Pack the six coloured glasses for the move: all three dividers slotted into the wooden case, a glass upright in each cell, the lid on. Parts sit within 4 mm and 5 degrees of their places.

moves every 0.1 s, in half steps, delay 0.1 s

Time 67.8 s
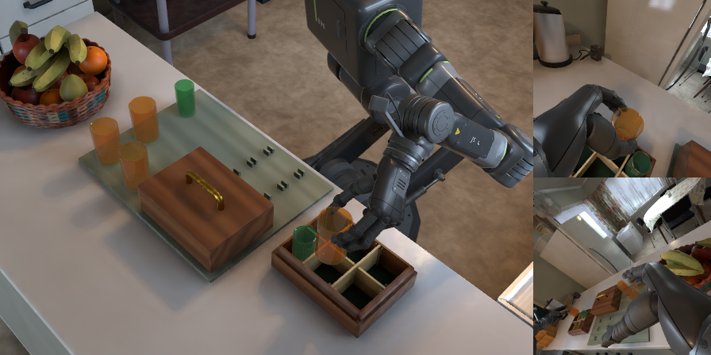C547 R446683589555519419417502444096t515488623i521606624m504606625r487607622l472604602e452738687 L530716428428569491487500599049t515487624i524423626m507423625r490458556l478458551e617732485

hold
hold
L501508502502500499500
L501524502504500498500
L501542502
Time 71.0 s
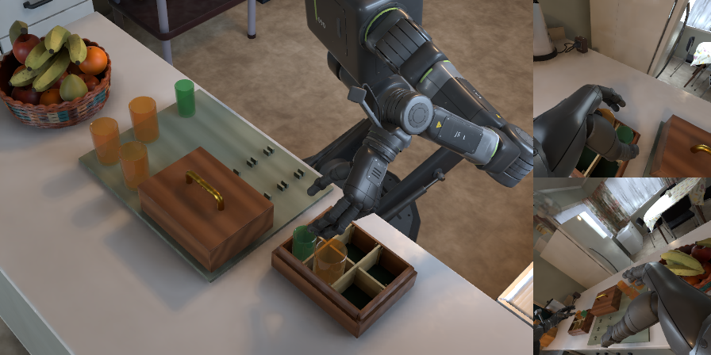C547 R446683590555519419417502444096t515488623i521606624m504606625r487607622l472604602e453738688 L520721443429570499498499600068t515495624i523412626m507412626r490460565l478460558e618731485

L440504594499522498500
L439500593500522500500
L440502594502522499500l500501501
L438504595502522499500
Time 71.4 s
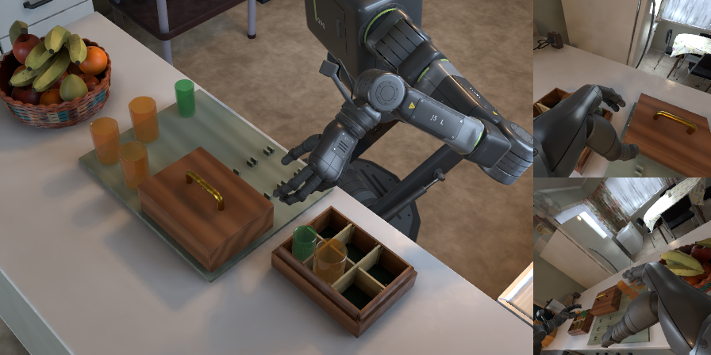C547 R446683590555519419417502444096t515488623i521606624m504606625r487607622l472604602e452738687 L508722462430571509513500599068t515495624i523412626m507412626r490460566l479460559e614726482

L440504594499522498500
L440504592499522498500
L440502594499522498500
L440502594500522500500e446442486
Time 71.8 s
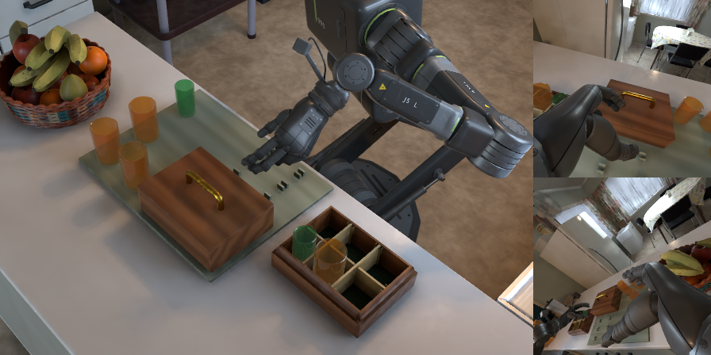C547 R446683590555519419417502444096t515488623i521606624m504606625r487607622l472604602e452738687 L495723481433572519528500596068t515495624i523412626m507412626r490460566l478461560e606717478

L440504594500524500500
L440502592500522500500
L440504594499522498500
L438502595498522501500
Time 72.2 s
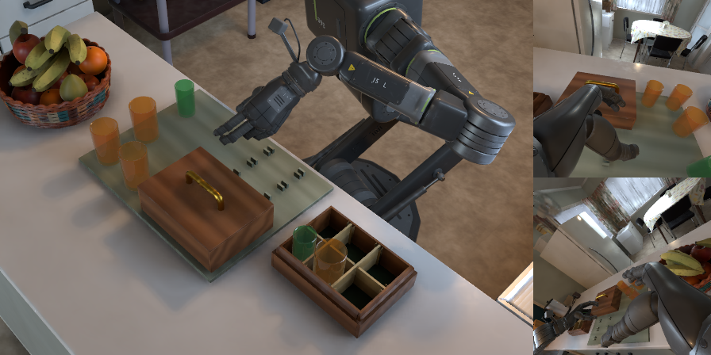C547 R446683590555519419417502444096t515488623i521606624m504606625r487607622l472604602e452738687 L483724500438573529542499591068t515495624i523412626m507412626r490460566l478461560e593705476

L439502593500520500500e413446505
L440502594500520500500e408446512
L441502594500518500500e406450517
L443506593498518501500e404460523
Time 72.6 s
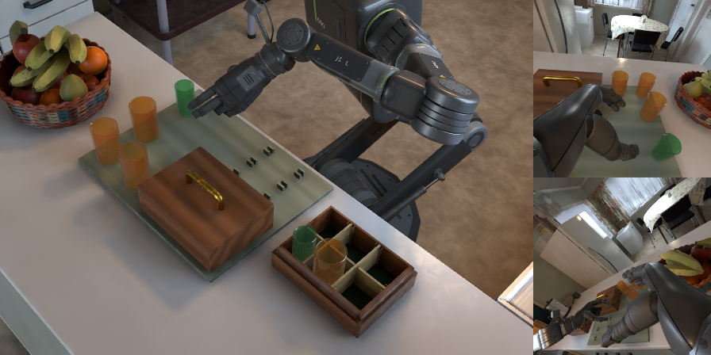C547 R446683590555519419417502444096t515488623i521606624m504606625r487607622l472604602e452738687 L470725520443573538555500584068t515495624i523412626m507412626r490460566l478461560e575694476

L445510587500516500500e406470526
L459518565500512500500e429484519
L476520541500508500500
L493516517
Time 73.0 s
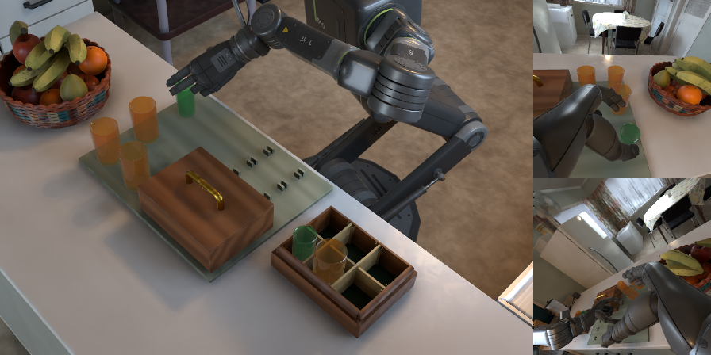C547 R446683590555519419417502444096t515488623i521606624m504606625r487607622l472604602e452738687 L459728537448574543564500577068t515495624i523412626m507412626r490460566l478461560e557688481

L500506504
hold
hold
hold
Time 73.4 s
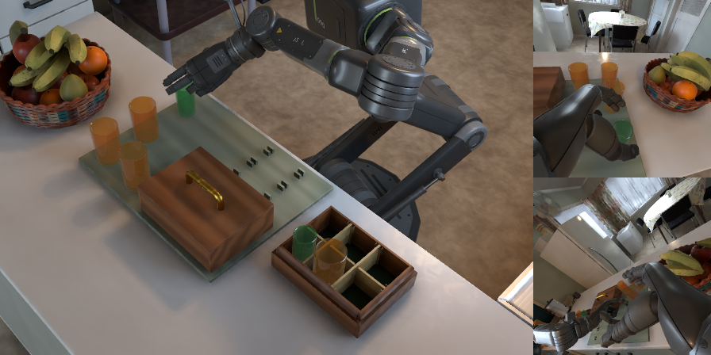C547 R446683590555519419417502444096t515488623i521606624m504606625r487607622l472604602e452738688 L457730539449574544565500576068t515495624i523412626m507412626r490460566l478461560e554688482

hold
hold
L504498498
L505498497
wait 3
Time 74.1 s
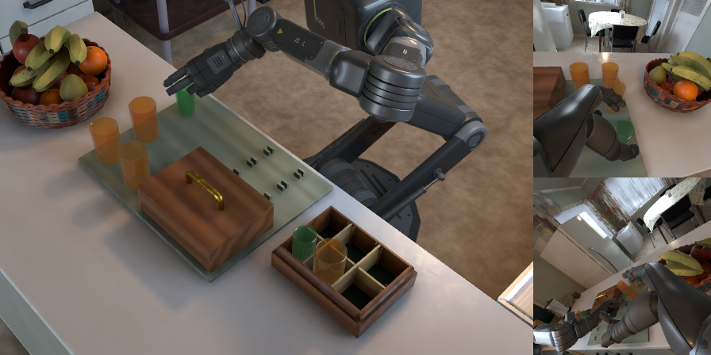C547 R446683590555519419417502444096t515488623i521606624m504606625r487607622l472604602e452738688 L458730539449574544565500576068t515495624i523412626m507412626r490460566l478461560e555688481

L500506500t500495500i500504500m500505500
L500514500501500502500
L500518500t500495500i500504500m500505500
L502516499t500496500i500504500m500505500
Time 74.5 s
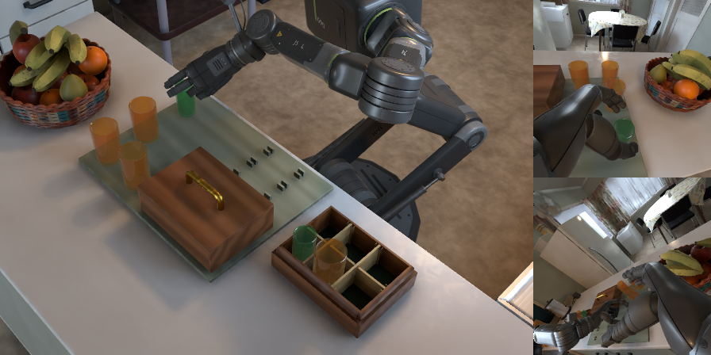C547 R446683590555519419417502444096t515488623i521606624m504606625r487607622l472604602e452738688 L457732539448573544565500576061t515491624i523415626m507416626r490460566l478461560e554689481

L503518501t500496500i500504500m500505500
L503518501t500496500i500505500m500506500
L502518499t500496500i500505500m500506500
L502516499t500496500i500505500m500506500
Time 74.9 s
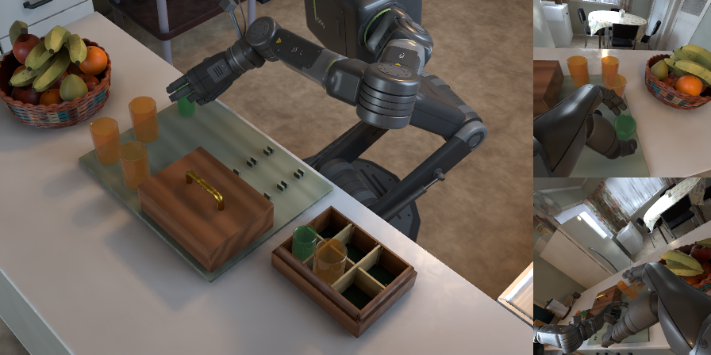C547 R446683590555519419417502444096t515488623i521606624m504606625r487607622l472604602e452738687 L457736539448573544565500576050t515487624i523420626m506423626r490460566l478461560e553691480

L502510499t500496500i500505500m500506500
L503502501t500496500i500505500m500506500
Lt500496500i500506500m500506500
Lt500496500i500506500m500501500
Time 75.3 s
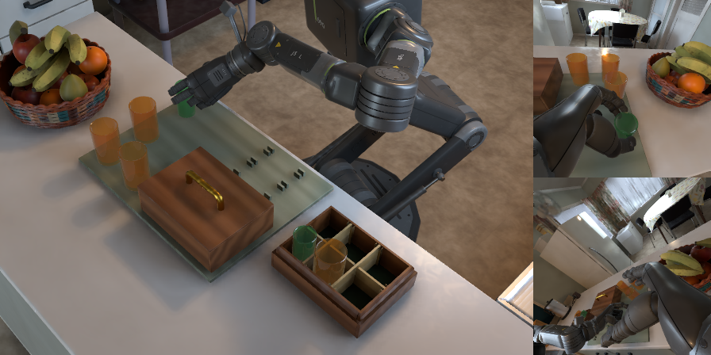C547 R446683590555519419417502444096t515488623i521606624m504606625r487607622l472604602e452738688 L457738538448573544565500576040t515482624i523427626m507429626r490460566l478461560e553693480

Lt500501500i500506500
Lt500501500i500503500
Lt500492499i500503499m500506498r500500499l501500499
Lt501484497i500505498m499509497r500500497l501500497
